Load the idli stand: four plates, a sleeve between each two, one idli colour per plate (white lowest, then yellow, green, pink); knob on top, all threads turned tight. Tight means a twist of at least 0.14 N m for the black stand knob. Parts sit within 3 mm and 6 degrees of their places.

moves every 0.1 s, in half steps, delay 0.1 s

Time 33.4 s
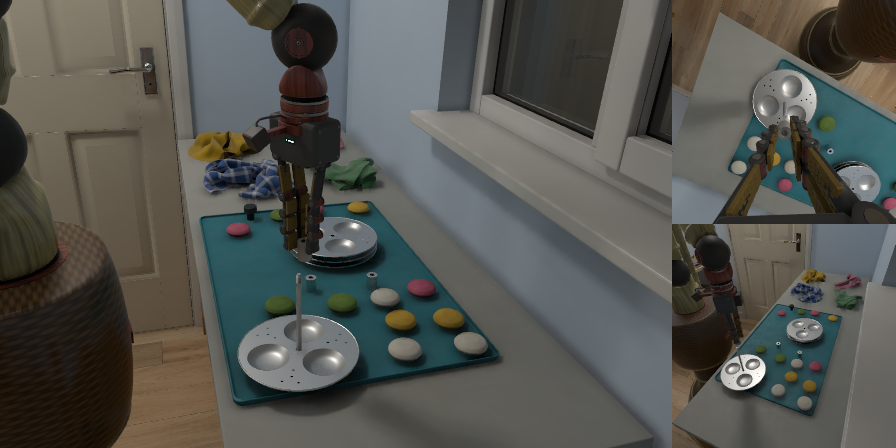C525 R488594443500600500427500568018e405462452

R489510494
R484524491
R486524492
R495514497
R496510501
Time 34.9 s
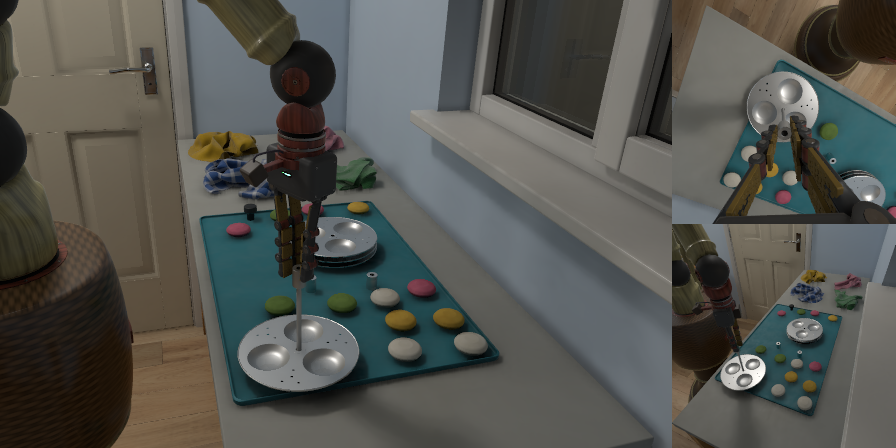C525 R486604441498600503427497568018e411465450

hold
R498498500
R496502503497500496500
R494508503495500495500
R494518503
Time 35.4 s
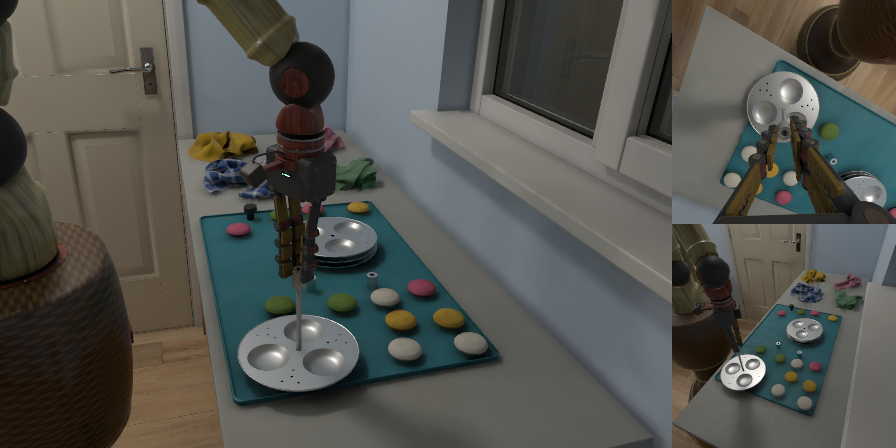C525 R486605441499600502427498568018e411465450

R496530501498500498500
R496550501
R496564501
R496572501
R496570501
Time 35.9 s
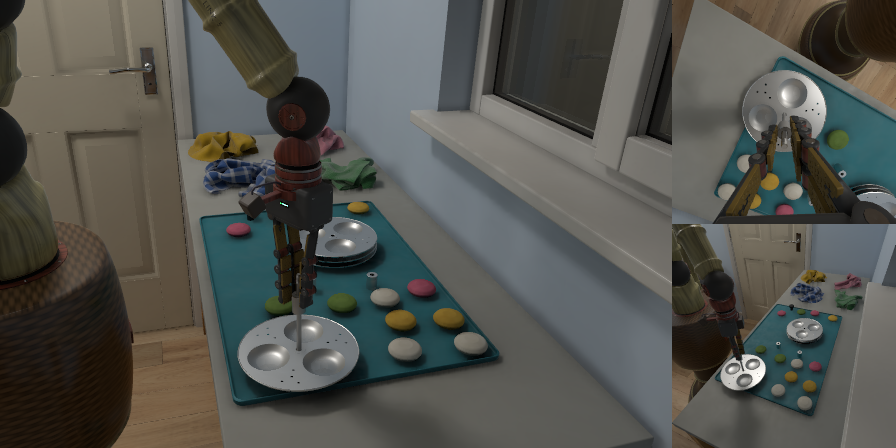C525 R486618441500600500427500568018e417469450

R496562501
R496552501
R496536501
R496522501
R496510501
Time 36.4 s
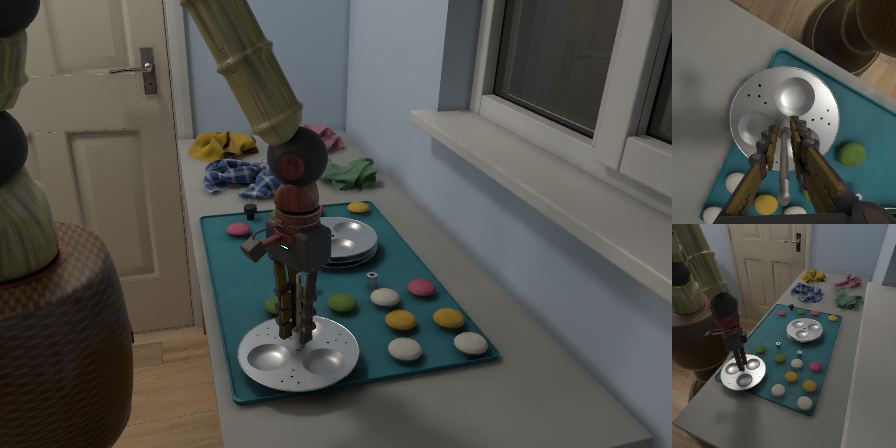C525 R486633441500600500427500568018e428476449

R496504501500500500517
hold
hold
hold
hold
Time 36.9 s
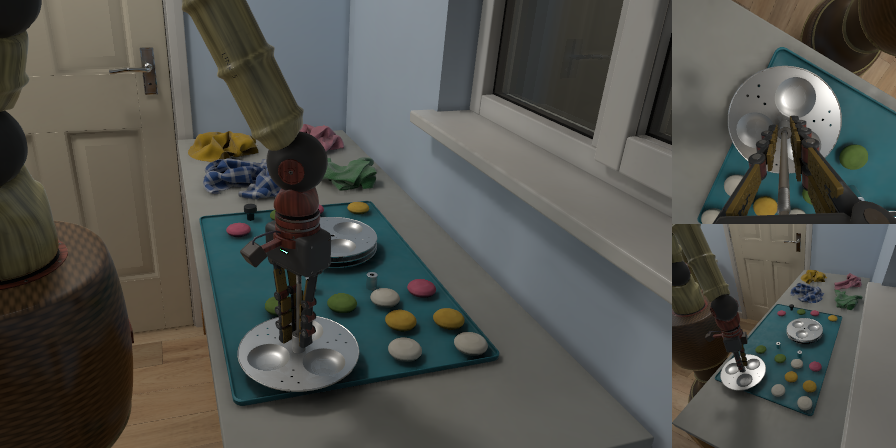C525 R486634441500600500427500568019e429477448

hold
hold
hold
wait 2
R503492508
R513486516
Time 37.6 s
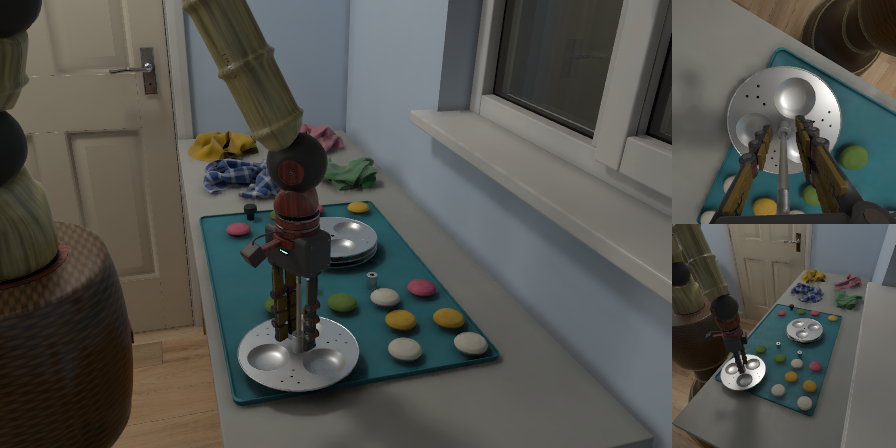C525 R486634441500600500427500568036e429477448

R527476526
R542468531
R565468531
R580474524500500500530
R590482512
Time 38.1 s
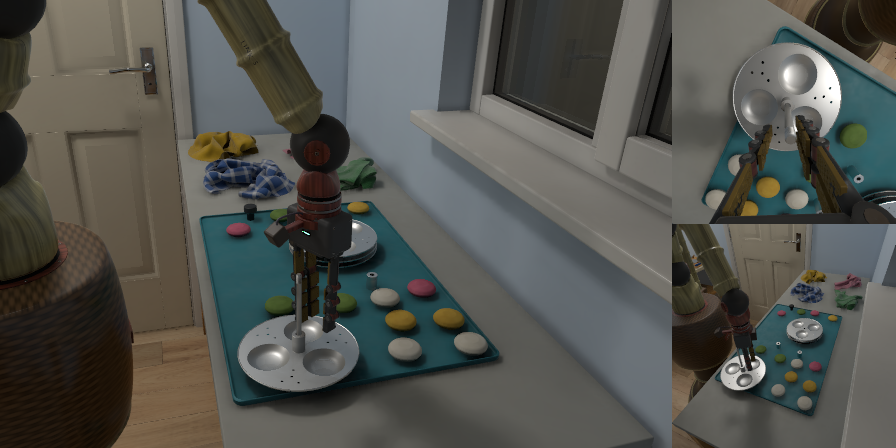C525 R495629447500600500427500568036e431477452

R592488501
R591492496
R587496496
R577506498
R561518499
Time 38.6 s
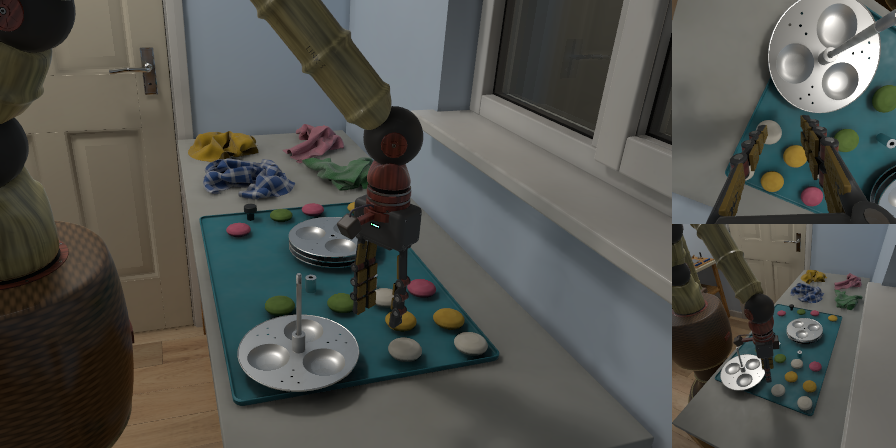C525 R520626448499600500427499568055e443486452

R533524500
R510520500
R498508500
hold
hold
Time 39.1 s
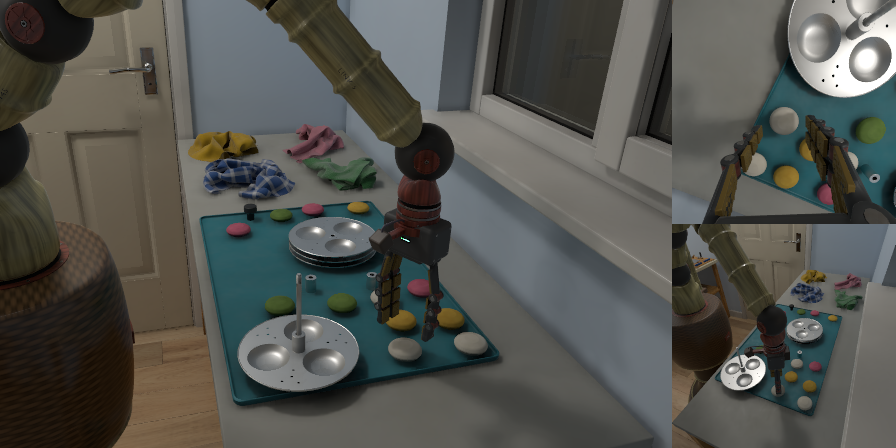C525 R529632448500600500427500568066e450493452

hold
R498516500
R498532500
R496542501
R498538500
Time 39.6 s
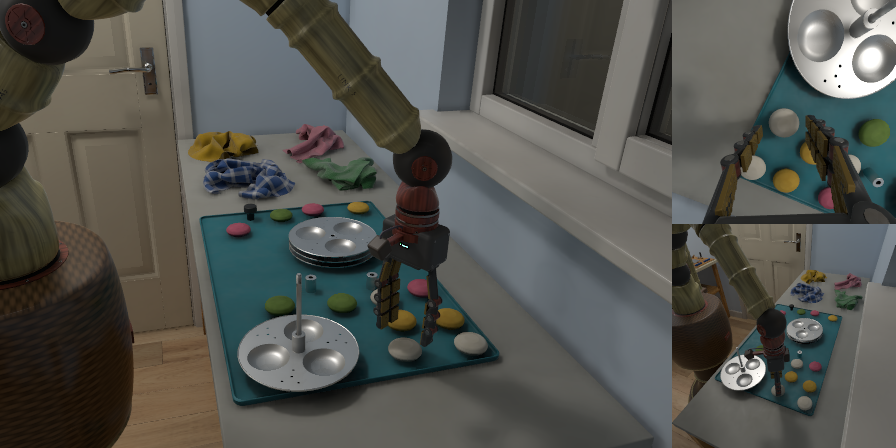C525 R529635448500600500427500568066e452495452

R496528501
R498516500500500500480
R496508501
R498502500
hold
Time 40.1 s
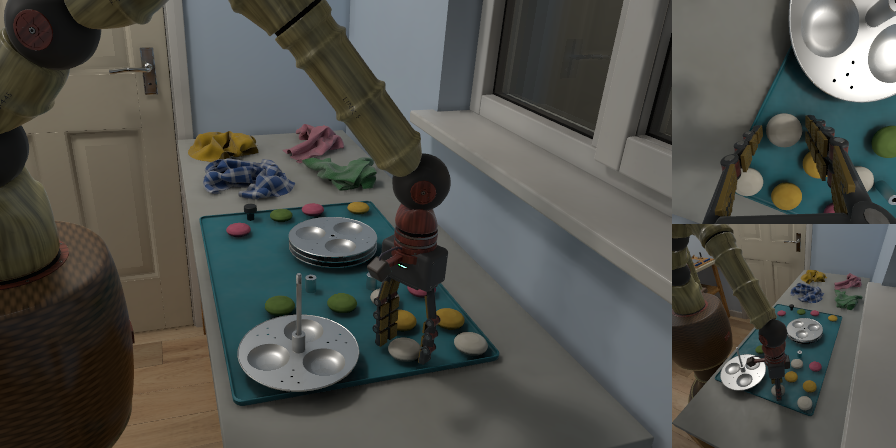C525 R529643448499600500427500568066e455499452

R498496500
hold
hold
hold
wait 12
R498486500
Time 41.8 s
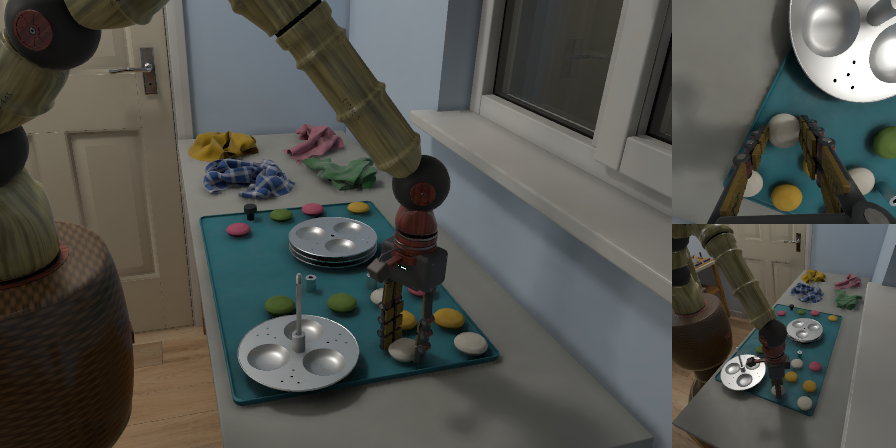C525 R529643448499600500427500568046e455500452

R498472500
R495450493
R492434481
R488430455
R478438435500502500500
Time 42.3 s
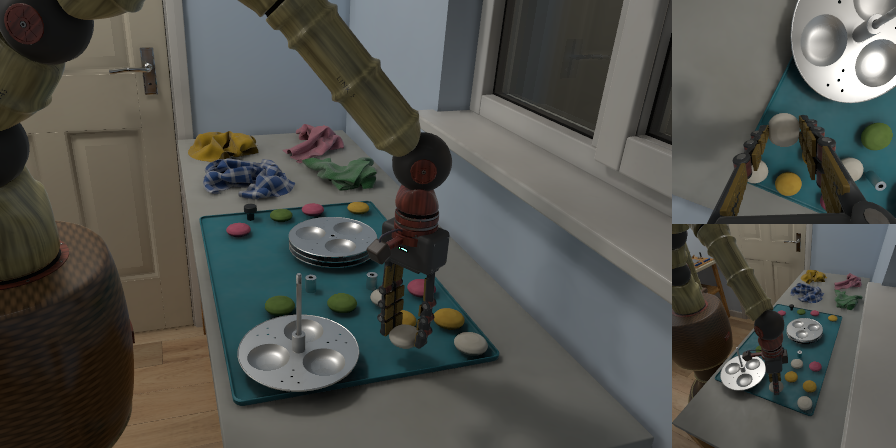C525 R528633445500600500427500568046e451494451

R460454426
R440466430500504500500
R420478443500504500500
R409482460500506500500
R403486471498506500500
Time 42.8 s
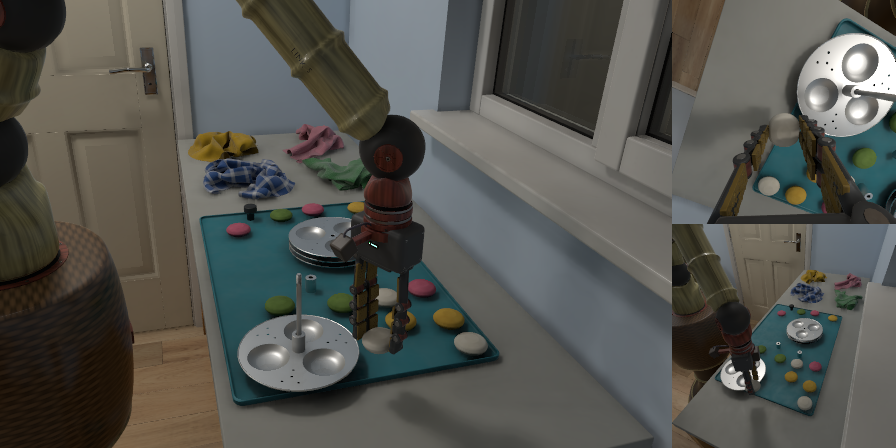C525 R514624428501600501429500571046e440484443

R401488480498504502500
R399492490498504502500
R398498500500506502500
R406504521
R416512542500504502500
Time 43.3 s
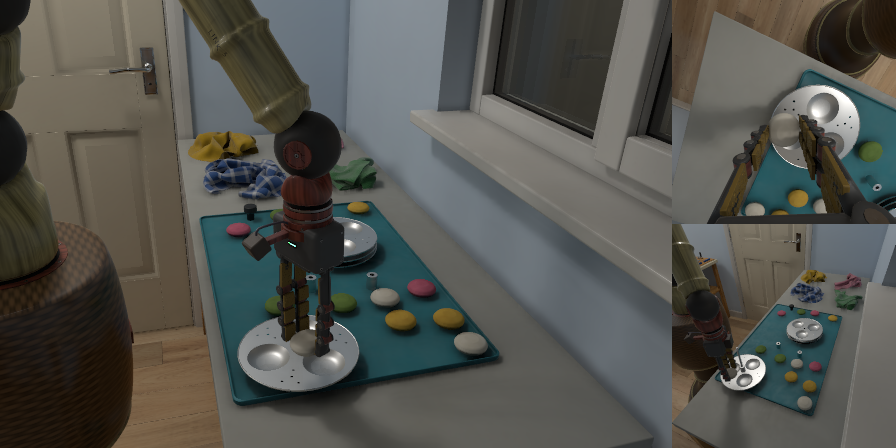C525 R488623425501600501433500574046e424474442

R433520555
R449526554
R470522536500502500500
R483518517
R495508505
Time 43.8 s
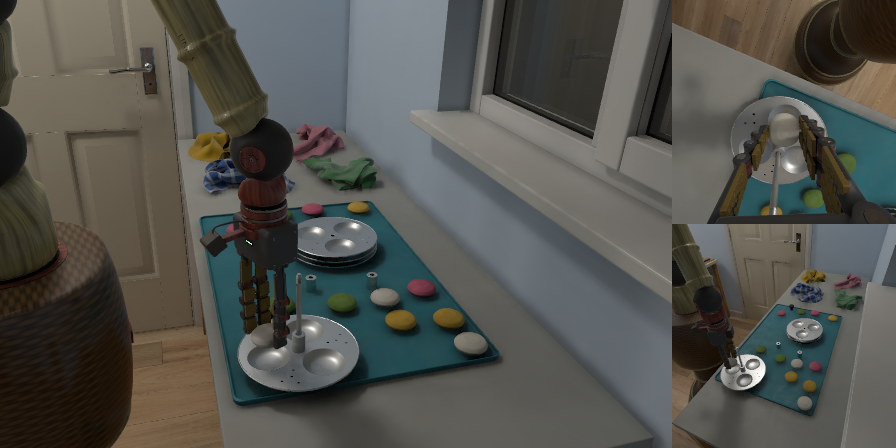C525 R475629436500600500434500576046e418472446

hold
hold
hold
hold
hold
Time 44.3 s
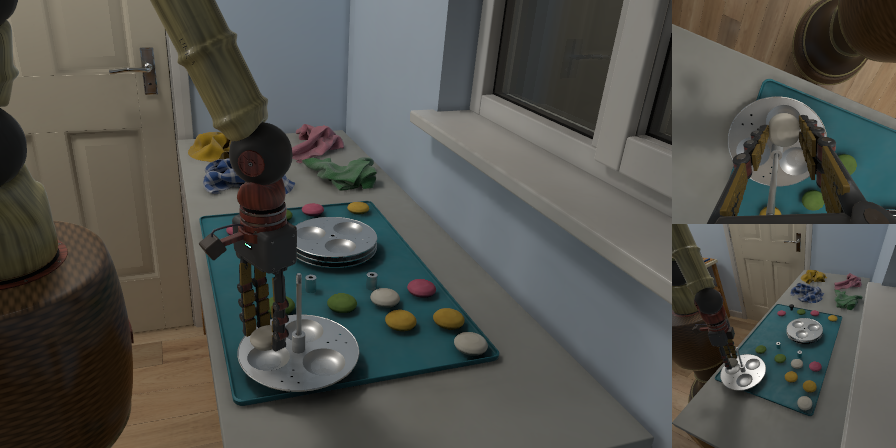C525 R474630436500600500435500576046e419472447

hold
R498512500
R496526501
R496532501
R498524500
R498516500
